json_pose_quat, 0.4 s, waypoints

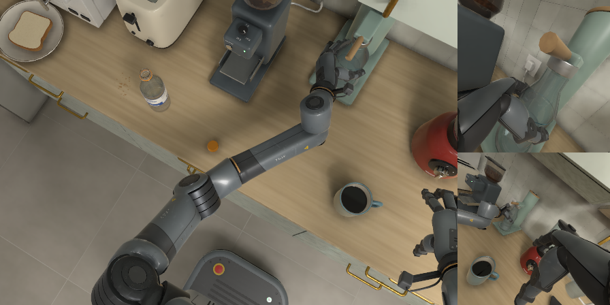R 479 -217 303, 17 6 -98, 95 25 18, 96, tips 17 -13 122, 29 106 123, 6 107 125, -18 107 121. L 824 67 123, 74 -50 -45, -56 -83 0, 71, tips 18 -6 124, 28 -93 125, 6 -93 125, -17 -92 121. Camera 238 75 1183, 19 14 -97, 50 -86 -2
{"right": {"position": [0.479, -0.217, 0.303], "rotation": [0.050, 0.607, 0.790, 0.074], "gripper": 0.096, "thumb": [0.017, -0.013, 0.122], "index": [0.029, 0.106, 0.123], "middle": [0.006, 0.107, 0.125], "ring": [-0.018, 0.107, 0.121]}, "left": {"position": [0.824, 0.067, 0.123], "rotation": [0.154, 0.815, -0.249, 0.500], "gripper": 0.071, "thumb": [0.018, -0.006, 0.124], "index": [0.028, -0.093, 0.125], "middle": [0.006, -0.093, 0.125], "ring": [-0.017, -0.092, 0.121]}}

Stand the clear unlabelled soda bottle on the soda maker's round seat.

{"right": {"position": [0.480, -0.216, 0.303], "rotation": [0.052, 0.603, 0.792, 0.077], "index": [0.029, 0.107, 0.123], "middle": [0.006, 0.107, 0.124], "ring": [-0.018, 0.108, 0.121]}, "left": {"position": [0.824, 0.070, 0.120], "rotation": [0.155, 0.817, -0.245, 0.498], "gripper": 0.077, "thumb": [0.018, -0.003, 0.124], "index": [0.028, -0.096, 0.125], "middle": [0.006, -0.096, 0.124], "ring": [-0.017, -0.095, 0.121]}}
